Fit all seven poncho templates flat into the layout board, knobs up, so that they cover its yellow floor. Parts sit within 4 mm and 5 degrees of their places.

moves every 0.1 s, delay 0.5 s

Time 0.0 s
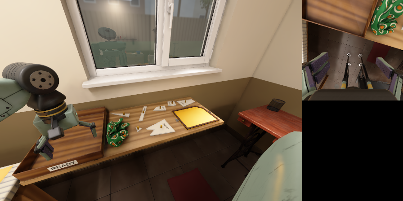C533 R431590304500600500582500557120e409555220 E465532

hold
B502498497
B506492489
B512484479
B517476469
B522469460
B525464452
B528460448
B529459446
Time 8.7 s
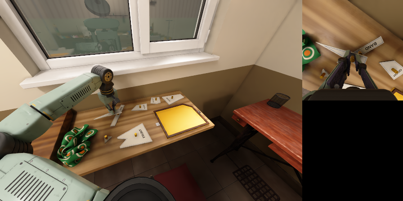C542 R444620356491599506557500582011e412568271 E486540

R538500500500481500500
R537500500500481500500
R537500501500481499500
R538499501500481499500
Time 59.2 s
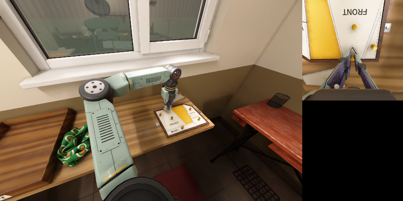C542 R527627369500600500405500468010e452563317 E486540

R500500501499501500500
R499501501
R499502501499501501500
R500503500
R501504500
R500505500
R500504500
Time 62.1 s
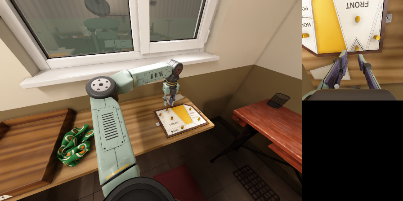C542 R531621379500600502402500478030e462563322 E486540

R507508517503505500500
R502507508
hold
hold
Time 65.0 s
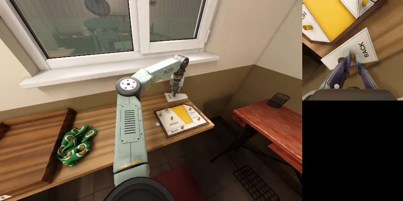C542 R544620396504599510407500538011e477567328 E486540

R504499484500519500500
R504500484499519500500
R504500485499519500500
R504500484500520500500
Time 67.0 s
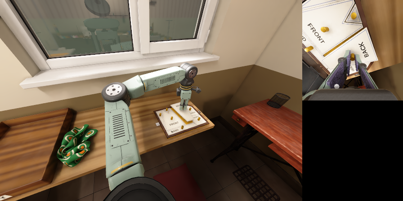C542 R552625365510599499512500599011e465573326 E486540

hold
hold
R500501500
R500503500
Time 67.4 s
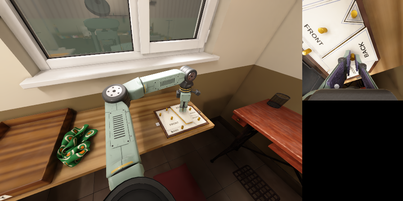C542 R552627365510599499513500599011e465574326 E486540

R500505500
R500505500
R500504499
R500503500
R500503500
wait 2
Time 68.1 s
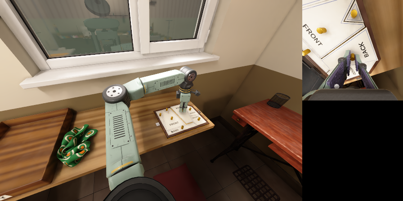C542 R552628365510599499512500599011e465575326 E486540

hold
R501500500500500500510
R501500500500500500508
hold
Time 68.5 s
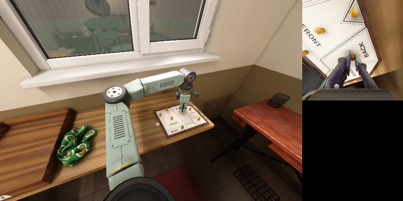C542 R552629365510599498512500599011e465575326 E486540

hold
hold
hold
hold
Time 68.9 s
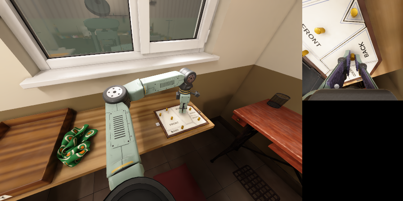C542 R552629365510599498513500599018e465575326 E486540

R500495500500500500510
R500488500
R500476499
R499466498500500500529
R496460493500500502500
R493460488501500505500
R492464484501500506500
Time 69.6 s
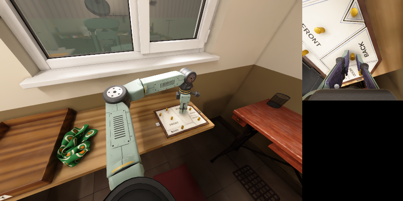C542 R552628365510599498512500599023e465574326 E486540

R493472484501500506500
R495482489500500505500
R497492494
R499497497
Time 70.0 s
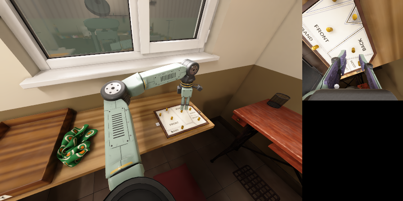C542 R551614363508600499512500599044e466565324 E486540

R499499499500500501500
hold
hold
hold
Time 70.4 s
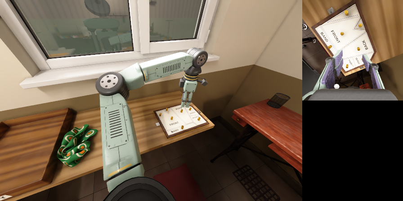C542 R548603358501600500513500599055e466559322 E486540

hold
hold
hold
hold
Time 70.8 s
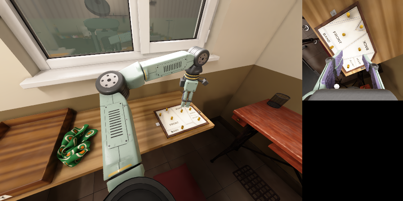C542 R548603357500600500513500599055e467559322 E486540

hold
hold
hold
hold
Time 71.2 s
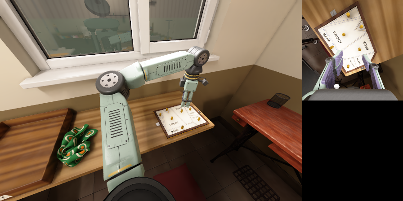C542 R548603357500600500513500599055e467559322 E486540

hold
hold
hold
hold
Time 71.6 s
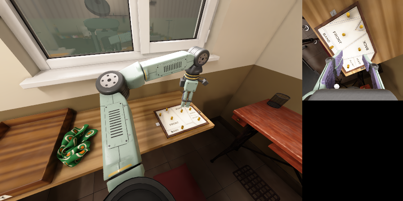C542 R548603357500600500513500599055e467559322 E486540

done
